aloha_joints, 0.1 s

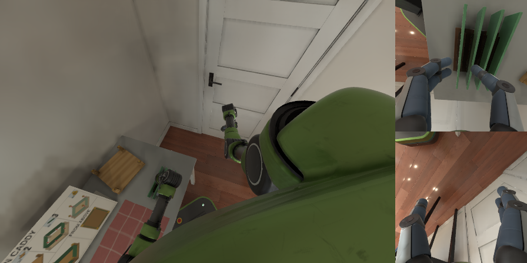R joints 34 25 57 -23 -114 -38, 443 -516 912, 0 0 -100, 100 0 0, 126, tips 0 -75 146, 12 74 147, -12 74 147. L joints -47 -11 102 -40 -91 -90, 341 44 916, 0 1 -100, 73 68 1, 35, tips 0 27 146, 12 -25 147, -12 -25 147. Torso joints 807. Base. Camera 93 -37 1799, 47 -27 -84, -50 -87 0
[-0.827, -0.199, 1.780, -0.704, -1.583, -1.573, 0.28, 0.000, 0.027, 0.146, 0.012, -0.025, 0.147, -0.012, -0.025, 0.147, 0.596, 0.429, 0.995, -0.408, -1.998, -0.656, 1.00, 0.000, -0.075, 0.146, 0.012, 0.074, 0.147, -0.012, 0.074, 0.147, 0.807, 0.000, 0.000, 0.000]

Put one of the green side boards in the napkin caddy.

[-0.835, -0.193, 1.718, -0.697, -1.533, -1.548, 0.28, 0.000, 0.027, 0.146, 0.012, -0.026, 0.147, -0.012, -0.026, 0.147, 0.597, 0.428, 0.996, -0.408, -1.998, -0.657, 1.00, 0.000, -0.075, 0.146, 0.012, 0.074, 0.147, -0.012, 0.074, 0.147, 0.807, 0.000, 0.000, 0.000]
